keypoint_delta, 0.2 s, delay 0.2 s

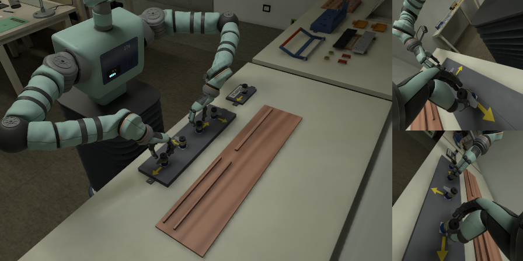R -149 739 751, -2 100 -1, 91 2 42, 30, tips 13 18 104, 20 61 105, 6 61 105. L -22 738 924, 0 100 0, 76 -1 65, 30, tips 13 -18 105, 20 -60 105, 6 -61 105. Base. Camera 795, -3 65 76, 100 5 0

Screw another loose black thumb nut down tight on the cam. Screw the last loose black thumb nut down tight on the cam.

R501498497527501473479500532t500500500i500500500m500500500 L499500500467501517530500483t500500500i500500500m500500500 B500500500
